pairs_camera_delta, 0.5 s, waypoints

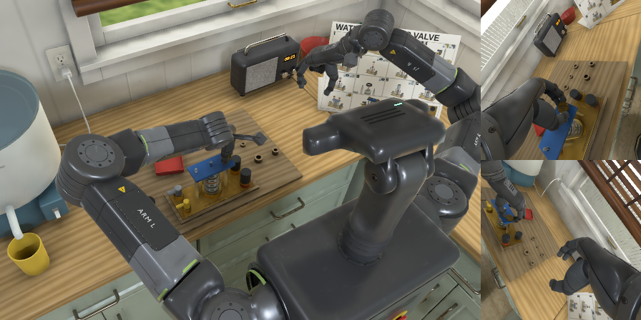R 197 -194 1097, -4 65 76, -88 -38 29, 52, tips 15 13 124, 24 80 125, 6 81 125, -10 40 66, -22 39 60. L -38 -11 1126, -4 66 75, -12 74 -66, 19, tips 15 -30 123, 24 -64 124, 6 -64 124, -10 -40 59, -21 -40 54. Base. Camera 994, 5 -65 -75

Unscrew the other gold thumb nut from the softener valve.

R: position x=+0 y=+0 z=+0 thumb thumb_x=+0 thumb_y=+0 thumb_z=+0 index index_x=+0 index_y=-1 index_z=+0 middle middle_x=+0 middle_y=+0 middle_z=+0 ring ring_x=+0 ring_y=+0 ring_z=+0 little little_x=+0 little_y=+0 little_z=+0 | L: position x=+1 y=-1 z=+1 rotation rx=+1.3 ry=-14.7 rz=-17.0 grip=-15 thumb thumb_x=+3 thumb_y=-26 thumb_z=-10 index index_x=-2 index_y=+9 index_z=-3 middle middle_x=+0 middle_y=+12 middle_z=-5 ring ring_x=+0 ring_y=-1 ring_z=-2 little little_x=+0 little_y=-2 little_z=-3 | base forward=+0 left=+0 turn_left=+0.0
